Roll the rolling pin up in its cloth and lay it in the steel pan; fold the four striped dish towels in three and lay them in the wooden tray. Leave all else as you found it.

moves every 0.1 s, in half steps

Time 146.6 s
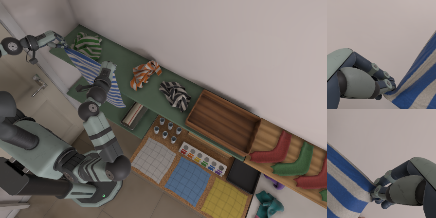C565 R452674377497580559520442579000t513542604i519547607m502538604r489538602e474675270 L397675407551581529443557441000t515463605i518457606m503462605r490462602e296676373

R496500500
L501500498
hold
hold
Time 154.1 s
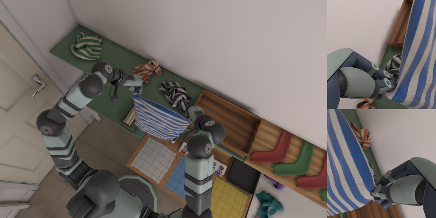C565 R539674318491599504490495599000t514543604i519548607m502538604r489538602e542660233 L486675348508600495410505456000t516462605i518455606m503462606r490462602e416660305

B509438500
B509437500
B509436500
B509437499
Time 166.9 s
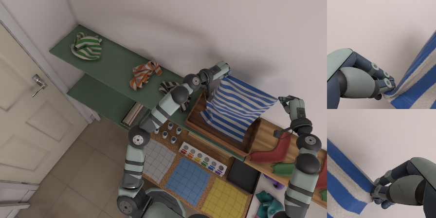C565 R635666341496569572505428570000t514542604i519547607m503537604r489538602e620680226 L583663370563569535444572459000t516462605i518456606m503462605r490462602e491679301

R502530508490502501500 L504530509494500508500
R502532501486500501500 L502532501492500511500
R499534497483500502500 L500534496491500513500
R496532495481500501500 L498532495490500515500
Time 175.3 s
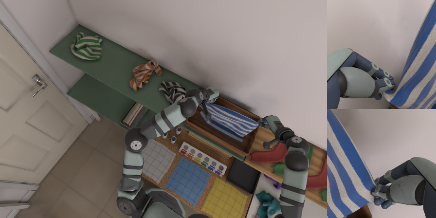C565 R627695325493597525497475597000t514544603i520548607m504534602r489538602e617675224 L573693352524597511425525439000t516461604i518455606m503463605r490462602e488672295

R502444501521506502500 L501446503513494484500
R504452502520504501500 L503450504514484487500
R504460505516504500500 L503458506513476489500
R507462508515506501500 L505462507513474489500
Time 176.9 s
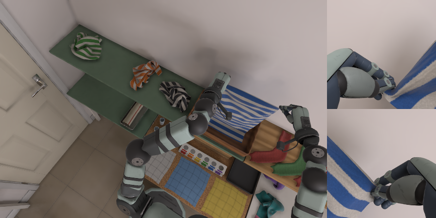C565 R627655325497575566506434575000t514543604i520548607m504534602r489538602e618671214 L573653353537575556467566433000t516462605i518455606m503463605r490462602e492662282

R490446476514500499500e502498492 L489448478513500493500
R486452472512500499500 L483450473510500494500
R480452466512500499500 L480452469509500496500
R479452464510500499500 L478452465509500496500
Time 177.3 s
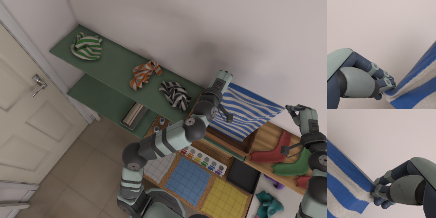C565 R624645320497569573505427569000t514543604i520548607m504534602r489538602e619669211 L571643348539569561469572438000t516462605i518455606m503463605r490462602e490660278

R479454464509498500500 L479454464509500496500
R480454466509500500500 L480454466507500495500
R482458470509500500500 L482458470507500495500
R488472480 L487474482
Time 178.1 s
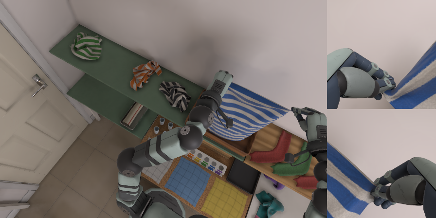C565 R621636314497564577505424564000t514543604i520548607m504534602r489538602e617667206 L567634341542564564472577442000t516462605i518455606m503463605r490462602e487657273

hold
R496496495 L495496497
hold
hold
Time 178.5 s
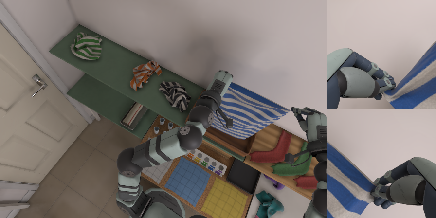C565 R620635313497564577505423564000t514543604i520548607m504534602r489538602e617667206 L567633341542564565472577442000t516462605i518455606m503463605r490462602e487657273

hold
hold
hold
hold
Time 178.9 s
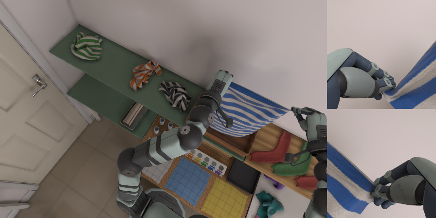C565 R620635314497564577505424564000t514543604i520548607m504534602r489538602e617667206 L567633341542564564472577442000t516462605i518455606m503463605r490462602e487657273

hold
hold
hold
hold
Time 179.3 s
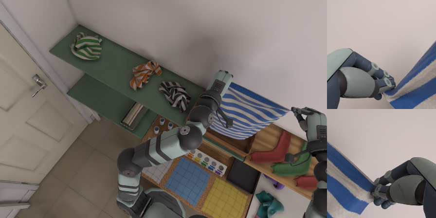C565 R620635314497564577505423564000t514543604i520548607m504534602r489538602e617667206 L567633341542564565472577442000t516462605i518455606m503463605r490462602e487657273

hold
hold
hold
hold
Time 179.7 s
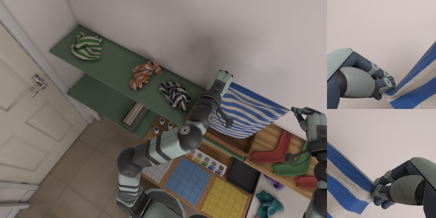C565 R620635314497564577505423564000t514543604i520548607m504534602r489538602e617667206 L567633341542564565472577442000t516462605i518455606m503463605r490462602e487657273

hold
R497512496 L496512495500504500500
R497526496498500499500 L494526494499506502500
R496532498 L494532494499506502500
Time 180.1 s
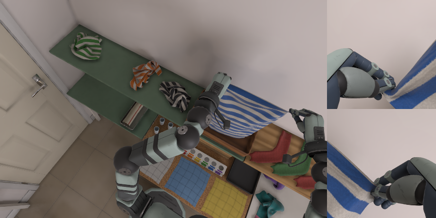C565 R620639314497565576505424565000t514543604i520548607m504534602r489538602e619668204 L567637341543565563470576443000t516462605i518455606m503463605r490462602e484658274

R497530501497500501500 L496532498497506501500
R502526508 L502526508
R509520516 L508520518
R515518524498500499500 L512518525499502502500
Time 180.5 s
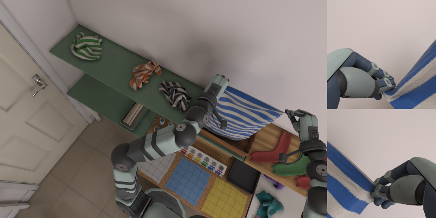C565 R622644316497566575505425566000t514543604i520548607m504534602r489538602e622670204 L568642343544566561468575442000t516462605i518455606m503463605r490462602e481659277

R514516525 L514518525
R512516525 L512518525
R510516524499500502500 L510516524500500500500
R511516522 L509514521
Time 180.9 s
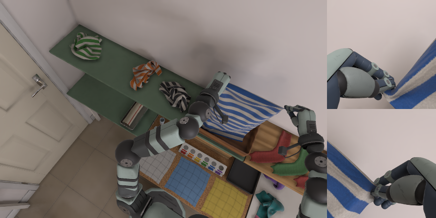C565 R625648322497567574505426567000t514543604i520548607m504534602r489538602e621671209 L571646349544566560467575442000t516462605i518455606m503463605r490462602e484661280

R511516522498500499500 L511516522497500501500
R513516523 L513516523
R513518523 L512518525
R513518523499500502500 L512518525
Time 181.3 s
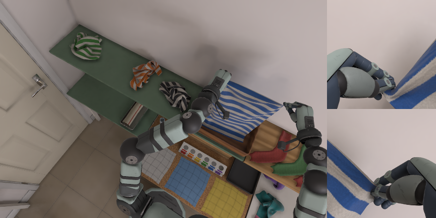C565 R628652327497567574505426567000t514543604i520548607m504534602r489538602e621673213 L574650354544567560467574441000t516462605i518455606m503463605r490462602e487663283

R513516523 L511518522500500500500
R509518521 L509518521
R510520519 L509520521
R511522517 L508522518e515516522
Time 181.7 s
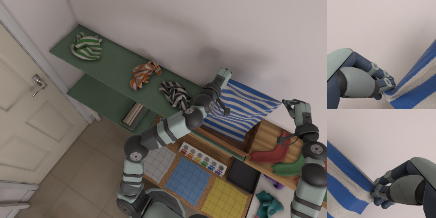C565 R631656332496568573505427568000t514543604i520548607m504534602r489538602e621675218 L577655359544568559467573441000t516462605i518455606m503463605r490462602e490665286

R510522519 L508522518e515516522
R510522519 L509522521e517514518
R510522519 L509522521500500500500e518514517
R510522519 L507522520
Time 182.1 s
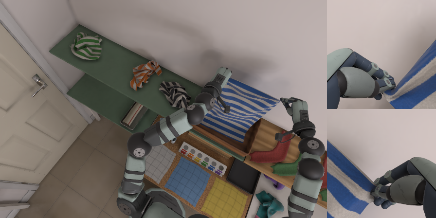C565 R634661337496568574505427568000t514543604i520548607m504534602r489538602e621677222 L580660364543568559467573441000t516462605i518455606m503463605r490462602e492667289

R510522519 L510522519
R510522519 L510522519
R510522519 L510522519
R509522516498500499500 L508522518499500502500
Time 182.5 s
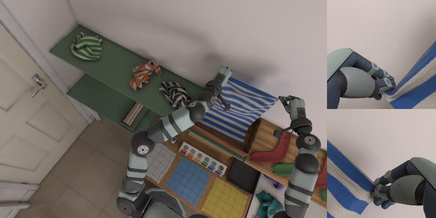C565 R636667342496568573505427568000t514543604i520548607m504534602r489538602e621680226 L582664369543568559467573441000t516462605i518455606m503463605r490462602e494670292

R509522514496500498500 L506526514496500503500
R502526508491500500500 L504528509494500503500
R501530503487500502500 L500528504488500505500
R497532501486500501500 L499530502485500508500
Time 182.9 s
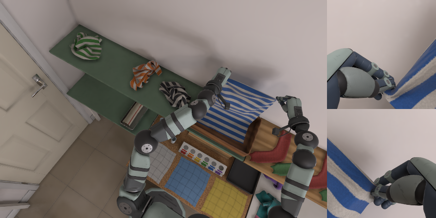C565 R638673344496573568505432573000t514543604i520548607m504534602r489538602e619682230 L584671371541573555464568436000t516461604i518455606m503463605r490462602e497672293

R498532499484500500500 L498530499486500509500
R497530494481500501500 L497530494486500509500
R492526489481498501500 L492528489484500509500
R487522482481496501500 L489524483484500509500
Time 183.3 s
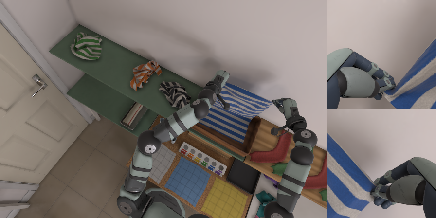C565 R637679343495581558505442582000t514543604i520548607m504534602r489538602e616682233 L583678370536581546460558429000t516461604i518455606m503463605r490462602e500673293

R485522476481496501500 L487520477484500509500
R485520474481496501500 L486520475482500508500
R485522474482496499500 L486520475482500508500
R484522475480496499500e482500517 L485522476484500509500
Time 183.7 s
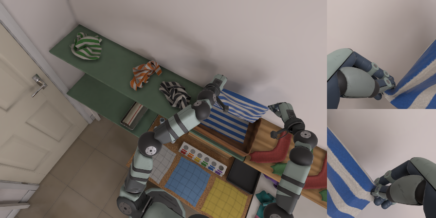C565 R634684338493588546503454589000t514544603i520548607m504534602r489538602e615680232 L580682365530589535456546422000t517461604i518454606m503463605r490462602e501672291

R485524478479496500500e477502522 L485522478483500511500
R482524479479496500500 L485522478483500511500
R485524478479496500500 L487522477482500508500
R484522475481494501500 L488522475484500509500
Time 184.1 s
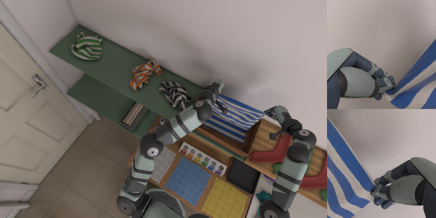C565 R632689334492594532500468595000t514544603i520548607m504534602r489538602e611679235 L578687361524594524454533418000t517461604i518454607m503463605r490462602e503671290

R484522475482494499500 L485522476484500509500
R485522474483496498500 L485522476485500510500
R484522475483496498500 L485522476487500511500i497523489
R484522475483494498500 L486522475488500509500
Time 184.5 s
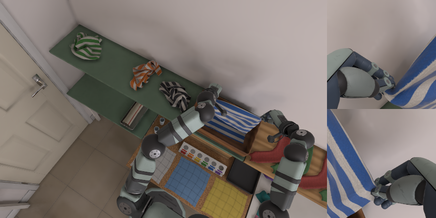C565 R629693330492597522497478598000t514544603i520548607m504534602r489538602e609678234 L575692357517597515452522415000t517461604i518454607m503463605r490462602e504671289

R484524475484494496500 L486522475486500509500
R484524475484494496500 L485522476486498509500
R484522475484496496500 L485522476488498509500
R485522476484496496500 L486522475488500509500
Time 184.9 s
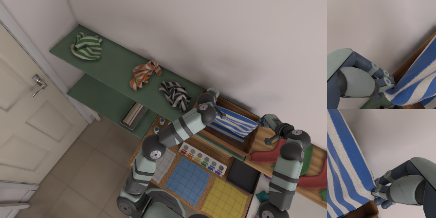C565 R627698325493599510493490599000t514544603i520548607m503534602r489538602e608676233 L573697352511599506452511413000t517460604i518454607m503463605r490462602e505670288

R485522478486494497500 L487520477488500509500
R490514485 L490512485492500507500
L495506493496500503500
R498500495
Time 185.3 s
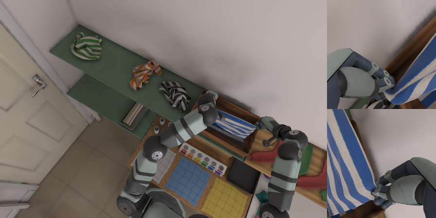C565 R625701322494600503490496599000t514544603i520548607m503534602r489538602e608675233 L571699349506600500451503413000t517460604i518454607m503463605r490462602e506670288

hold
hold
hold
hold
hold
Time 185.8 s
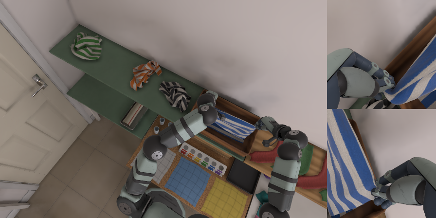C565 R625701322494600503490496599000t514544603i520548607m503534602r489538602e608675233 L571700349506600500451503413000t517460604i518454607m503463605r490462602e506670288

R496514495501504498500 L495512493502500501500
R493528492502508496500 L493526487504500502500
R492532489502510496500 L492532485504500502500
R492530489502510496500 L492532485506500501500
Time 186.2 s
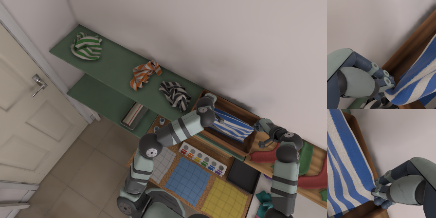C565 R624706322496600504494495600000t514544603i520548607m503534602r489538602e612674228 L571704348505600502451505413000t517460604i518454607m503463605r490462602e501670290

R492532489503510495500 L493532487
R493532492505510496500 L494532490504500502500
R497532496504510497500 L496532495504500502500
R501530503504508497500 L502530501506500501500
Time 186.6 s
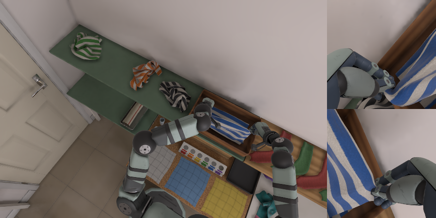C565 R623712320499600507500493600000t514544603i520548607m504534602r489538602e617675223 L570710346504600506451507413000t517460604i518454607m503463605r490462602e496671293

R504528509505506498500e519520508 L504526509505500498500
R508526515507506499500 L506526514506500497500
R511526517507506499500 L508524518506500497500
R508522515507506499500 L508524515506500497500
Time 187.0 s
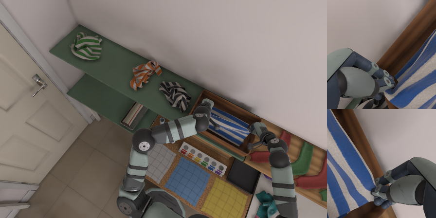C565 R626719324501599512506488599000t514544603i520548607m504534602r489538602e621679224 L571717350506599510451512414000t517460604i518454607m503463605r490462602e495674295

R505514507 L504514509
hold
hold
hold
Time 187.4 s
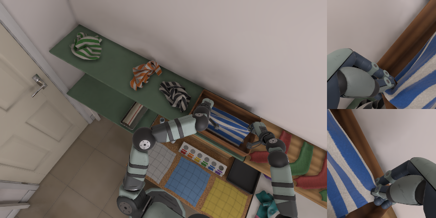C565 R626721325501599514507486599000t514544603i520548607m504534602r489538602e622680224 L572719351507599512451514414000t517461604i518454607m503463605r490462602e495675296

hold
hold
R498500499
R498500499 L501500498
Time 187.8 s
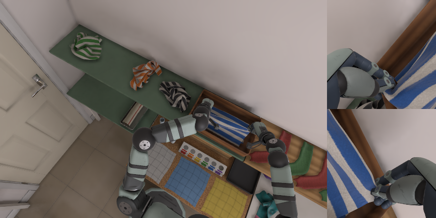C565 R626721325501599513507486599000t514544603i520548607m504534602r489538602e622680224 L572719351507599512451514414000t517461604i518454607m503463605r490462602e495675296

L499500497
hold
R499498497
hold
R500502500502502501500 L499502502
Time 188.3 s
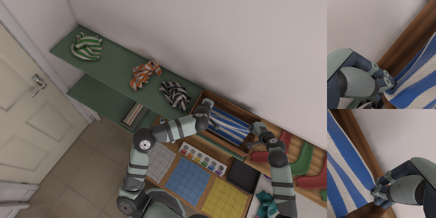C565 R627721325501599514507486599000t514544603i520548607m504534602r489538602e622680225 L572719351507599512451514414000t517461604i518454607m503463605r490462602e495675296

R503510506502504501500 L502510508
R505516512500506500500 L507516513503500499500
R507516513501506498500 L509518514
R505516512 L508516515
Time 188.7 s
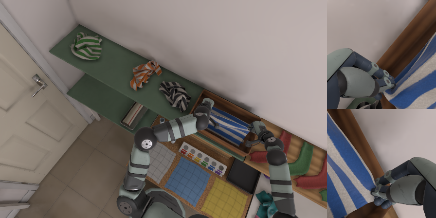C565 R628724328502599514511486598000t514544603i520548607m504534602r489538602e622681227 L574722354507599513451515414000t517461604i518454607m503463605r490462602e497676298

R505516512503504499500 L507516513
R506514510502506501500 L507518513
R506514510502506501500 L507516513
R505516512500506500500 L507516513501500498500
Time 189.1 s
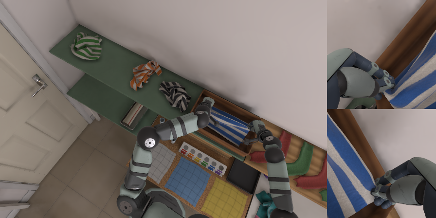C565 R629727330502599515513485598000t514544603i520548607m504534602r489538602e622683229 L576725357507599513451515414000t517461604i518454607m503463605r490462602e499679299

R507516513501506498500 L507518513
R507514513501506498500 L506518514
R505516512500506500500 L505518512
R506518510499506502500 L505516512
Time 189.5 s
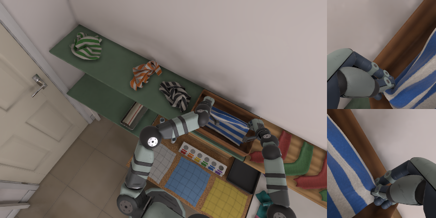C565 R631731334503599515518485597000t514544603i520548607m504534602r489538602e621685232 L578729361508599513452515414000t517461604i518454607m503463605r490462602e501681301

R506516510500506500500 L507518513
R506516510498506499500 L508518511499500502500
R506516510498506499500 L505518512
R506516510500506500500 L505518512
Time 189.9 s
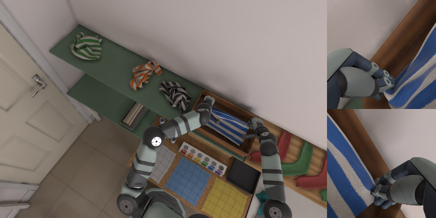C565 R633735337503599514522486597000t514544603i520548607m504534602r489538602e619688236 L580733364507599513451515414000t517461604i518454607m503463605r490462602e505684302

R503516511499506502500 L505518512
R504516509497508501500 L506520510497500501500
R504516509497506501500 L504522509496500503500
R504518509497506501500 L504520509496500503500
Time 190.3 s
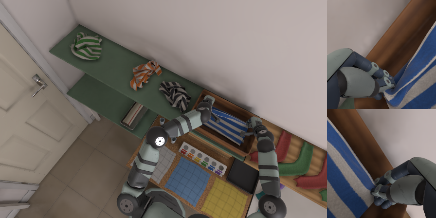C565 R634738340503599512526487596000t514544603i520548607m504534602r489538602e617690240 L581738367506599511451513414000t517460604i518454607m503463605r490462602e508687302

R505518507496506500500 L506520510
R504514505496506500500 L503514506497500501500
L499506502
hold
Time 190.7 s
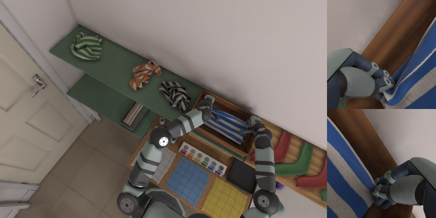C565 R636742341503599509530490595000t514544603i520549607m504534602r489538602e614693244 L582741369505599509451510413000t517460604i518454607m503463605r490462602e511690303

hold
hold
hold
hold
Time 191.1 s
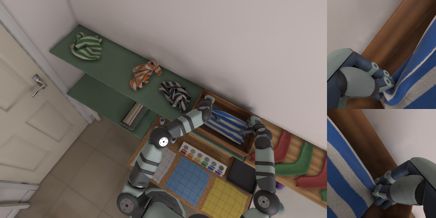C565 R635741341503599510530490595000t514544603i520549607m504534602r489538602e614693244 L582741368505599509451511413000t517460604i518454607m503463605r490462602e511690303

R497500496
hold
hold
hold
hold
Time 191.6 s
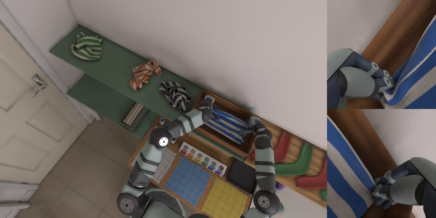C565 R635741341503599510530490595000t514544603i520549607m504534602r489538602e614693244 L582741368505599509451511413000t517460604i518454607m503463605r490462602e511690303

R497500496 L501498503497500501500
R497500496499502502500 L504496509496500503500
R497502496497504501500 L507496513496500503500
R499502497497504501500 L506498510496500503500
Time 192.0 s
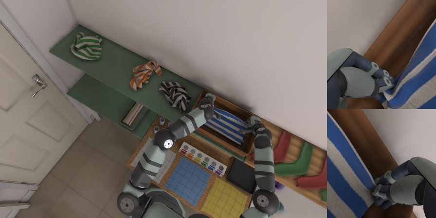C565 R635742341503600508531491595000t514544603i520549607m504534602r489538602e613693244 L584741371504600507451508413000t517460604i518454607m503463605r490462602e516692301

R499500497497504501500 L504502509496500503500
R499500497497504501500 L503504506497500501500
R497500496497502501500 L501504503
hold
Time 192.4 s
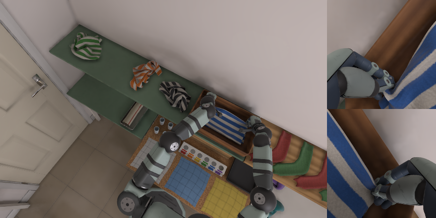C565 R635742342502600507533493594000t514544603i520549607m504534602r489538602e611694246 L585741373503600505451506413000t517460604i518454607m503463605r490462602e521696300

hold
hold
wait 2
R498500495 L493500492
hold
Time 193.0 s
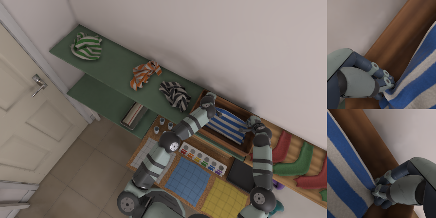C565 R635742341502600507533493594000t514544603i520549607m504534602r489538602e611694246 L585741373503600505451506413000t517460604i518454607m503463605r490462602e521695300

R498498495
R498498495
hold
hold
hold
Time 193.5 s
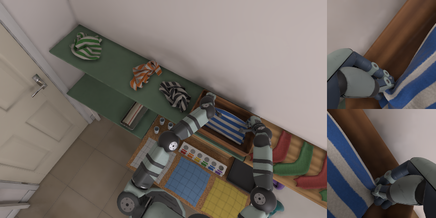C565 R636742341502600507533493594000t514544603i520549607m504534602r489538602e612694246 L584741372503600505451506413000t517460604i518454607m503463605r490462602e520695300

Rt502519489i496480491m500502500r500503500 Lt499479489i498517493m501503497r499496501
Rt500498498i498495497m500513503r500510501 Lt497499497i499501498m500490500r499490501
Rt498480501i498509499m499518503r499517500 Lt496516500i500490499m500482501r499482501
Rt498476501i498512499m499522503r500519501 Lt496521501i501487500m500479501r500484499
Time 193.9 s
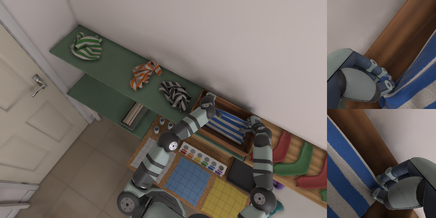C565 R635742341502600507533493594001t514536603i519553606m503546604r489551603e611694246 L584741372503600505451506413004t515467603i517448606m503451605r488449603e520695300

Rt498473502i497510498m500521503r500511499 Lt496523501i501489498m501482500r501489499
Rt499487501i498505499m501511501r501505499 Lt499511500i500495499m500493500r501494499
Rt500496500i499500499m501502500 Lt500503500m500499500
Rt500501500i500499500r500501500 Lt500499500r500499500
Rt500502500 Lt500498500
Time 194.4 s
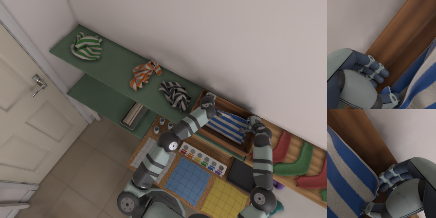C565 R636742341502600507533493594029t513518604i517559605m504560605r490559602e611694246 L584741372503600505451506413028t512482604i517441605m503440605r489441602e520695300

hold
hold
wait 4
R499478497 L496480498
R500456500 L497460501
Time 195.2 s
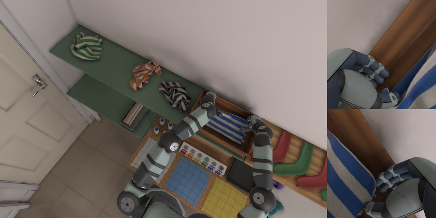C565 R636739342502600507533493594027t513520605i517559605m504559605r489559602e611693246 L584739373503600505451506413026t513480604i517441605m503441605r489441602e521695300

R500444500500498500500 L499446497500502500500
R497446496500496500500 L498446495500504500500
R496446491500492500500e468510521 L494446490500510500500
R493448487498488499500 L490448485500516500500
